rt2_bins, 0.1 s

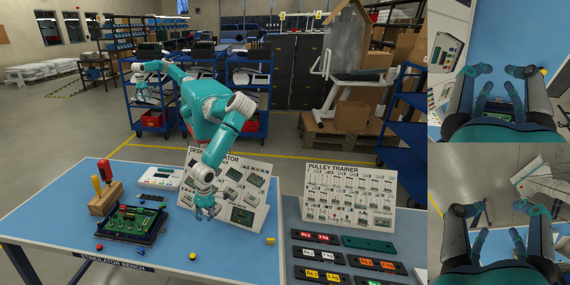R 362 -361 323, -2 0 -100, -13 99 0, 61, tips 0 -37 123, 37 0 123, 0 37 123, -37 0 123. L 208 660 92, 0 -3 -100, -40 91 -3, 32, tips 0 23 123, 23 0 123, 0 -23 123, -23 0 123. Base. Camera 383 1369 800, -26 -85 -45, -95 31 -2

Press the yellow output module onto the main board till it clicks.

0 128 128 128 128 128 128 132 128 128 128 128 128 128 128 128 128 128 128 128 110 140 125 129 128 130 189 128 128 128 128 128 128 128 128 128 128 128 128 128 128 128
